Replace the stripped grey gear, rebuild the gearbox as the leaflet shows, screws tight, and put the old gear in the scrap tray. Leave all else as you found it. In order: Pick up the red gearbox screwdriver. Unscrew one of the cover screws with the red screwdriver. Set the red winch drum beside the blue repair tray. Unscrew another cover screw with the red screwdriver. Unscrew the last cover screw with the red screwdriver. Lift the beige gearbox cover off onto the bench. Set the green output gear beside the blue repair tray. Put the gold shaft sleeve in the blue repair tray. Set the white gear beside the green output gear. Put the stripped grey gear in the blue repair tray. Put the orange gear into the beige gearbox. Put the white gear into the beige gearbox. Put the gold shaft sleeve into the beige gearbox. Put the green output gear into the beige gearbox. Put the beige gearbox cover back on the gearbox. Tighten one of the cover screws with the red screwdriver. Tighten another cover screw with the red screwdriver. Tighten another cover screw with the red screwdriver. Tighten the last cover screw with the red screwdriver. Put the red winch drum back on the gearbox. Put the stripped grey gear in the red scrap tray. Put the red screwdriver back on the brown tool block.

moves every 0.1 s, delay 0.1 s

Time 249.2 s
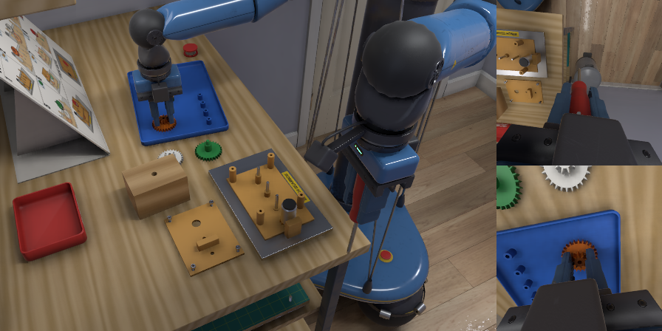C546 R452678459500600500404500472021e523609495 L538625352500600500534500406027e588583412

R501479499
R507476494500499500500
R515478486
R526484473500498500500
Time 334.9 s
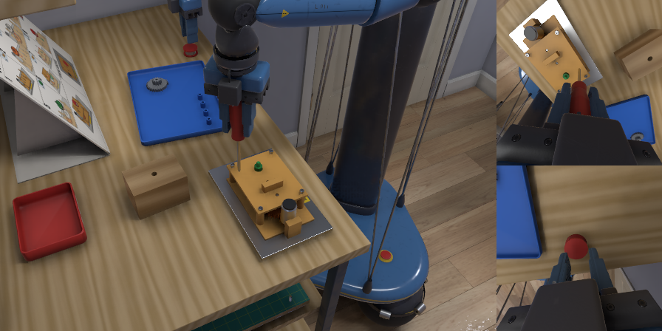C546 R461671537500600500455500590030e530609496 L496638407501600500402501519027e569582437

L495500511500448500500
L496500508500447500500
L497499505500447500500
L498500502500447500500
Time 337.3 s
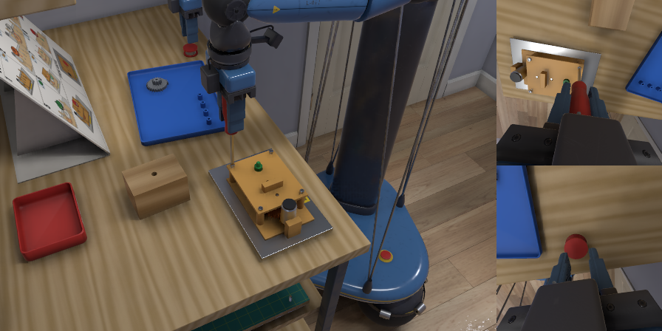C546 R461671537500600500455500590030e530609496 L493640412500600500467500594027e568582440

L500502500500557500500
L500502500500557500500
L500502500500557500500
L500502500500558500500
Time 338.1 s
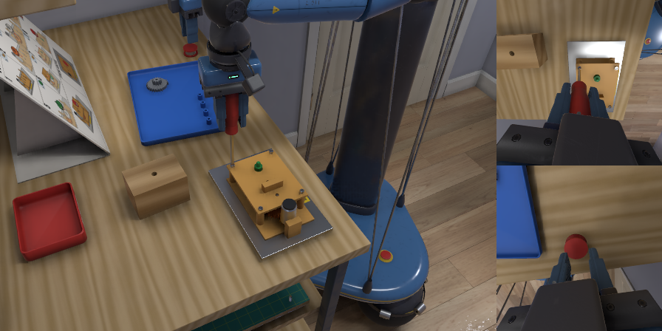C546 R461671537500600500455500590030e530609496 L493640412500600500599500516027e568582439

L500502500500558500500
L500502500500557500500
L500502500500553500500
L500502500500533500500
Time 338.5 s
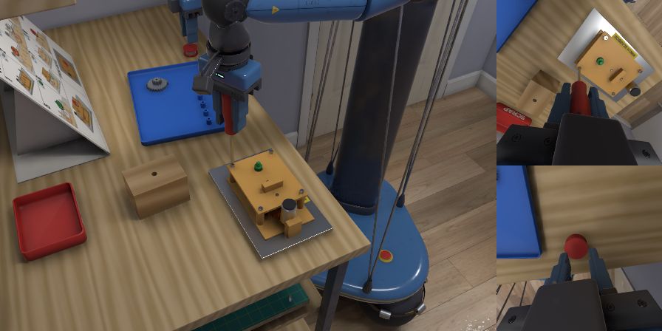C546 R461671537500600500455500590030e530609496 L493640412500600500575500434027e568582439

L500502500500512500500
hold
hold
hold
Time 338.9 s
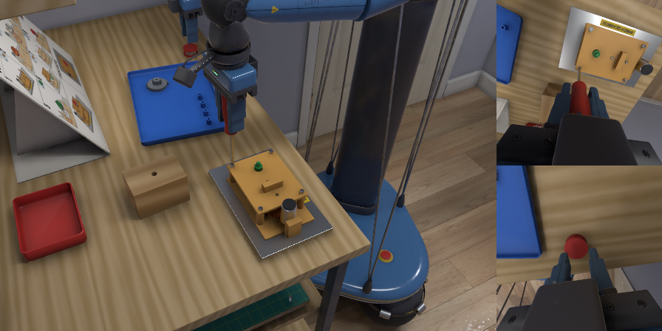C546 R461671537500600500455500590030e530609496 L493640412500600500553500415027e568582439

L500498500500497500500
L500495500500491500500
L500495500500473500500
L501497500500453500500
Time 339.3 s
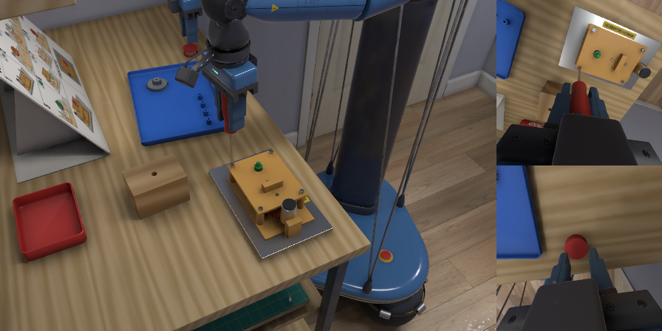C546 R461671537500600500455500590030e530609496 L493639412500600500563500422027e568582440

L501498500500445500500
L501499500500443500500
L500500500500443500500
L500500500500444500500
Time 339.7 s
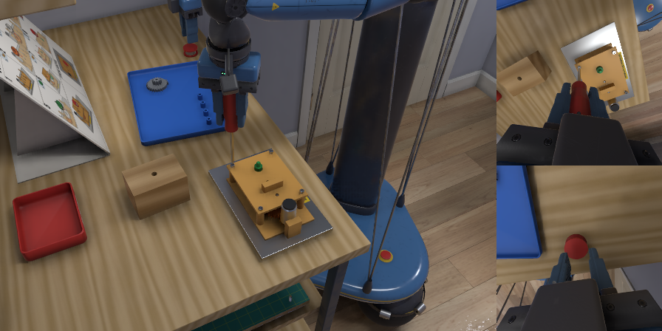C546 R461671537500600500455500590030e530609496 L493638412500600500600500496027e568582439

L500499500500444500500
L501499500500444500500
L501500500500444500500
L500500500500443500500
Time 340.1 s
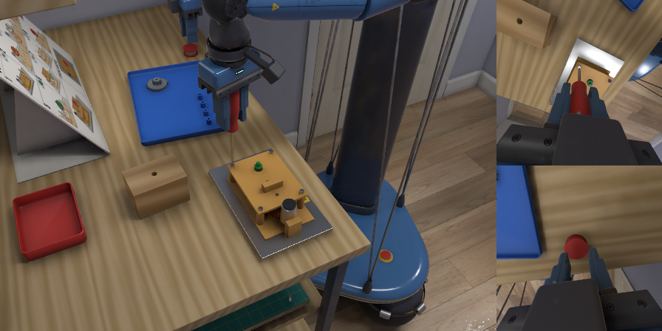C546 R461671537500600500455500590030e530609496 L493638412500600500568500573027e568582439

L500499501500443500500
L500499501500444500500
L500500500500444500500
L500500500500443500500
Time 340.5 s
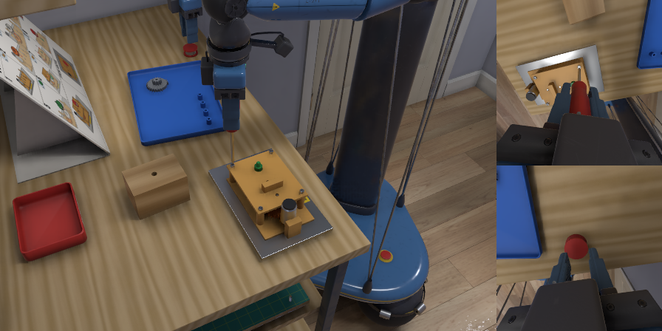C546 R461671537500600500455500590030e530609496 L493638412500600500487500599027e568582439

L500499500500443500500
L500499501500444500500
L500500501500444500500
L500500500500443500500
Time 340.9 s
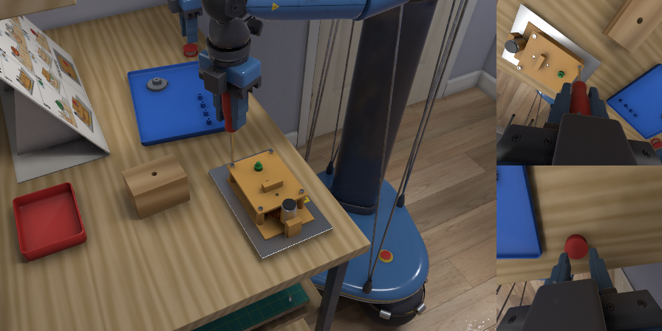C546 R461671537500600500455500590030e530609496 L493638413500600500416500554027e568582439

L500500500500443500500
L500500500500443500500
L500502500500443500500
L500503500500448500500
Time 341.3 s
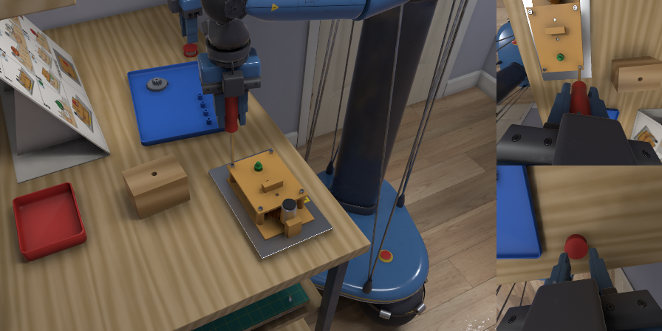C546 R461671537500600500455500590030e530609496 L493639413500600500405500469027e568582439

L500504500500472500500
L500503500500497500500
L500502501500511500500
L501502501500519501500
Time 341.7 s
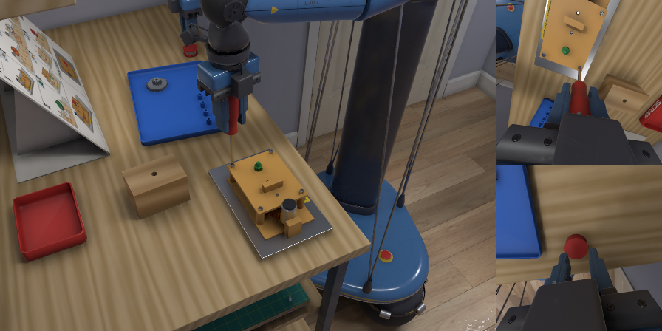C546 R461671537500600500455500590030e530609496 L493640412500600500419500441027e568582439

L501502501500534501500
L500502500501549500500
L500502500501554499500
L500502500500555500500
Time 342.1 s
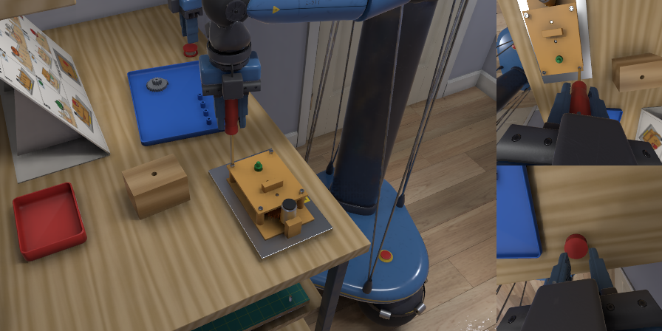C546 R461671537500600500455500590030e530609496 L493640412500600500400500495027e568582440

L501502501500556500500
L501502500500556500500
L500502500500556500500
L500502500501556500500
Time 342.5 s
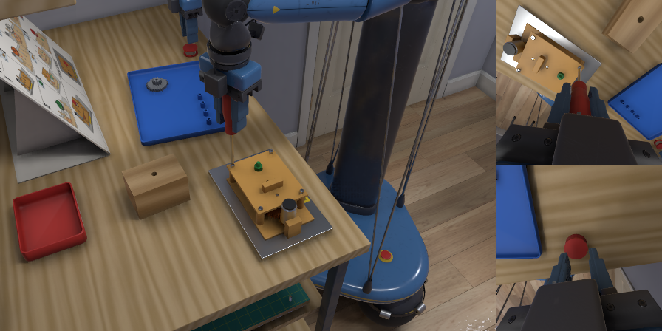C546 R461671537500600500455500590030e530609496 L493640412500600500430500572027e568582440

L500502500500555500500
L500502500500555500500
L500502500500556500500
L500502500500556500500
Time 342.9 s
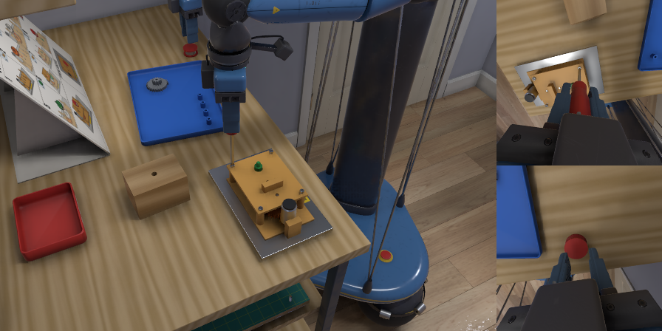C546 R461671537500600500455500590030e530609496 L493640412500600500507500600027e568582439

L500502500500556500500
L500502500500556500500
L500502500500556500500
L500502500500555500500
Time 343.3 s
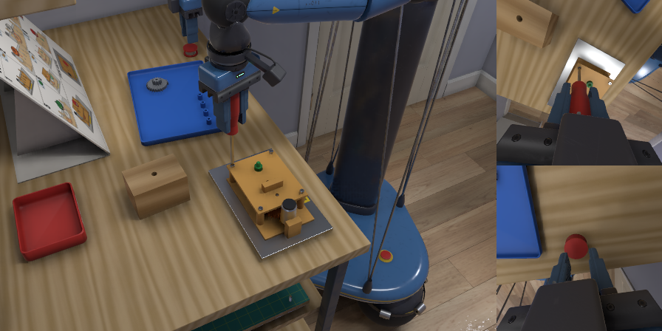C546 R461671537500600500455500590030e530609496 L493640412500600500580500560027e568582439

L500502500500555500500
L500502500500556500500
L500502500500556500500
L500502500500556500500
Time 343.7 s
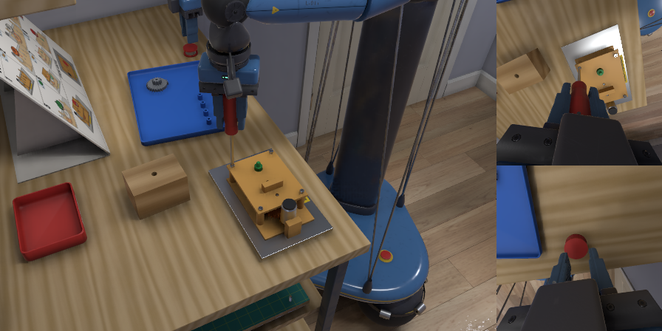C546 R461671537500600500455500590030e530609496 L493640412500600500598500480027e568582439

L500502500500556500500
L500502500500552500500
L500502500500532500500
L500502500500511500500
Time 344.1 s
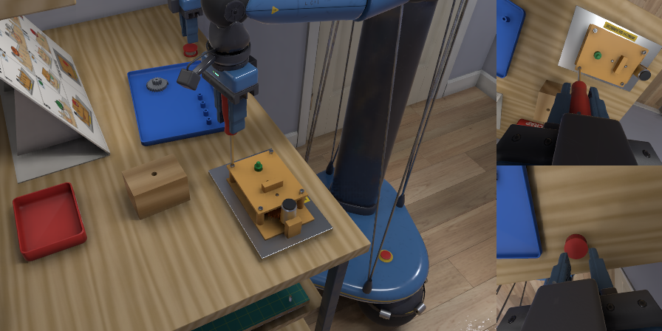C546 R461671537500600500455500590030e530609496 L493640412500600500556500417027e568582439

hold
hold
L500498500500498500500
L500495500500491500500
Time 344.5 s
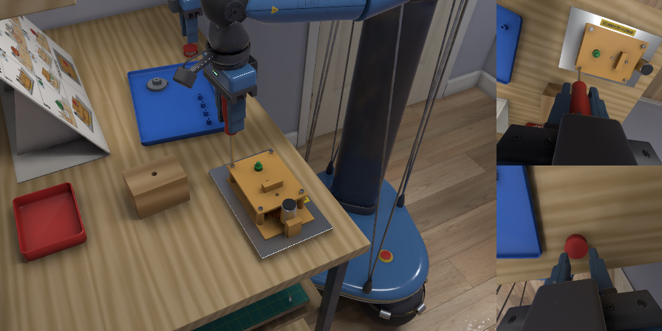C546 R461671537500600500455500590030e530609496 L493640412500600500553500415027e568582439

L500495500501472500500
L501497500500453500500
L501499500500445500500
L501499500500444500500
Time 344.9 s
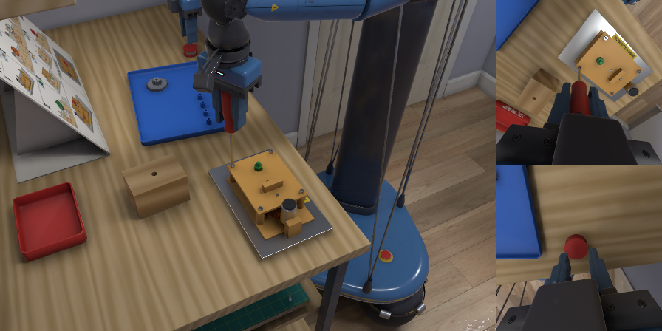C546 R461671537500600500455500590030e530609496 L493638412500600500589500454027e568582439

L501499500500444500500
L500500500500444500500
L500500500500443500500
L500499500500443500500
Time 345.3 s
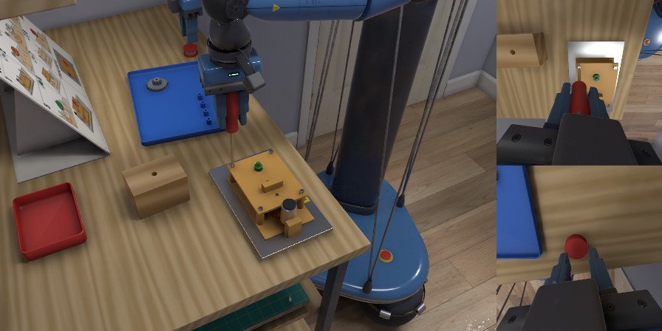C546 R461671537500600500455500590030e530609496 L493639412500600500593500538027e568582439

L500499500500444500500
L500499500500444500500
L500500501500443500500
L501500501500443500500
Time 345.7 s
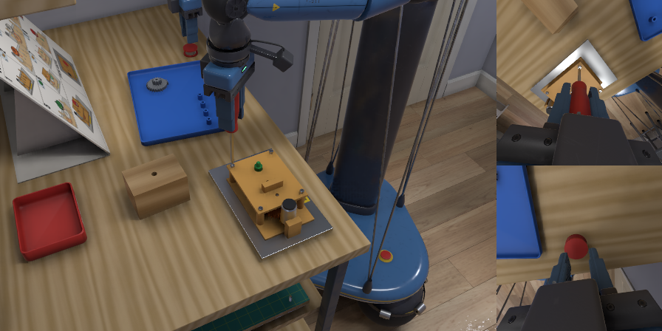C546 R461671537500600500455500590030e530609496 L493638412500600500530500595027e568582439

L501500500500443500500
L500499500500444500500
L500499500500444500500
L500499500500443500500
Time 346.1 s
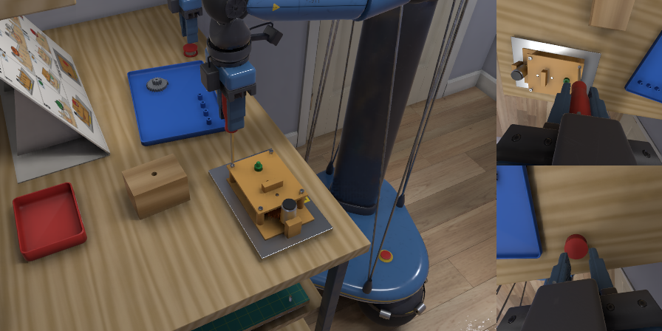C546 R461671537500600500455500590030e530609496 L493638412500600500446500584027e568582440

L500500500500443500500
L500500500500444500500
L500500501500444501500
L500500500500443501500
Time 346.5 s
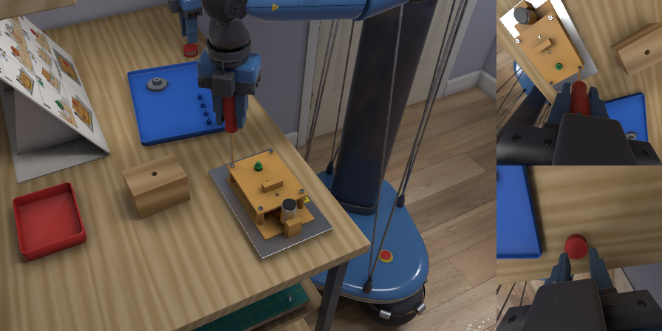C546 R461671537500600500455500590030e530609496 L493639412500600500401500513027e568582439

L500502500500443500500
L500503500500448500500
L500504500500472500500
L500503500500497500500
